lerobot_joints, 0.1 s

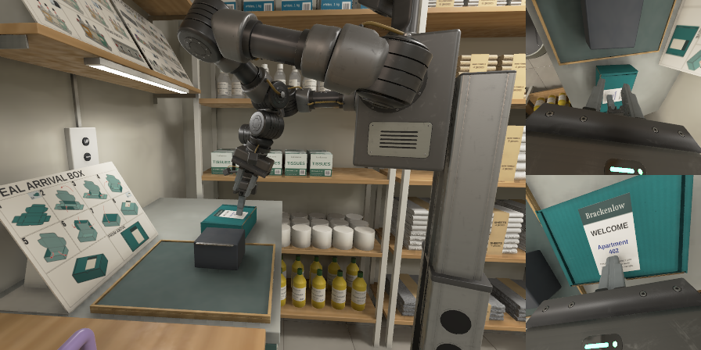R joints 93 4 -124 90 -47 -5 -17, 538 -37 76, 15 14 -98, 22 -97 -10, 0. L joints 108 9 -119 131 -67 -24 124, 451 103 201, 40 -5 -92, 91 10 39, 30. Torso joints 861. Base. Camera 68 820 396, 40 -90 -18, -91 -40 1
{"right_j1.pos": 92.6, "right_j2.pos": 4.4, "right_j3.pos": -124.5, "right_j4.pos": 89.5, "right_j5.pos": -47.3, "right_j6.pos": -5.0, "right_j7.pos": -17.0, "right_grip.pos": 0, "left_j1.pos": 108.3, "left_j2.pos": 8.6, "left_j3.pos": -118.9, "left_j4.pos": 130.9, "left_j5.pos": -67.4, "left_j6.pos": -24.2, "left_j7.pos": 124.4, "left_grip.pos": 28, "t1.pos": 860.6, "forward.pos": 0.0, "left.pos": 0.0, "turn_left.pos": 0.0}

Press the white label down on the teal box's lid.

{"right_j1.pos": 92.3, "right_j2.pos": 4.3, "right_j3.pos": -124.6, "right_j4.pos": 89.0, "right_j5.pos": -47.0, "right_j6.pos": -4.8, "right_j7.pos": -17.4, "right_grip.pos": 0, "left_j1.pos": 108.3, "left_j2.pos": 8.9, "left_j3.pos": -118.9, "left_j4.pos": 130.7, "left_j5.pos": -67.3, "left_j6.pos": -24.0, "left_j7.pos": 123.9, "left_grip.pos": 28, "t1.pos": 860.3, "forward.pos": 0.0, "left.pos": 0.0, "turn_left.pos": 0.0}
